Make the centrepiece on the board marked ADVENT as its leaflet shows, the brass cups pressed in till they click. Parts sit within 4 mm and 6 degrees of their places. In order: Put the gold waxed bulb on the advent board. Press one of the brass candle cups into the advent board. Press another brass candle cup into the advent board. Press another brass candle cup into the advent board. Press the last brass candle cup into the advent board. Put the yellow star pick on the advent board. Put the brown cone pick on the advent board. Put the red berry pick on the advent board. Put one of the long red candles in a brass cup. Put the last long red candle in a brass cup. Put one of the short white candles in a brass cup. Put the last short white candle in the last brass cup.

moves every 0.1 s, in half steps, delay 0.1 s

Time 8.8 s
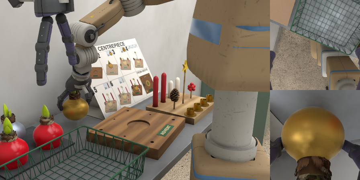C518 R445594496471587540418499442087t500445647i500548647e497499498 L463533382500600500515500599126t500575646i500426647e484446334

R555448440500472500500e497462512
R558454434500474498500e494466497
R560460430500480498500e489464473
R560460428500486500500e484448448
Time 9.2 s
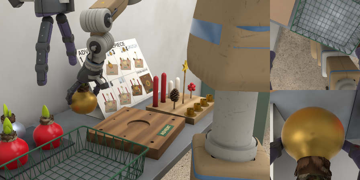C518 R457585483464587533431499428087t500445646i500548647e496491498 L463533382500600500515500599126t500575646i500426647e484446334

R558466432500488498500e483442434
R555470440502490498500e490452430
R541480454502494498500e494468441
R527490471e498482462
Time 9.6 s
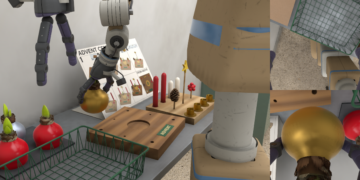C518 R468579469461587530437499422087t500445646i500548647e494481485 L463533381500600500515500599126t500575646i500426647e484446334

R513496487e500494484
R506496497e500500498
Re500500500
hold
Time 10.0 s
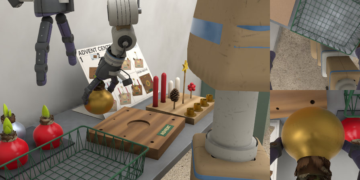C518 R470579467462587530437500422087t500445646i500548647e494481483 L463534382500600500515500599126t500575646i500426647e484446334

hold
B500501499
B497503491
B492506475
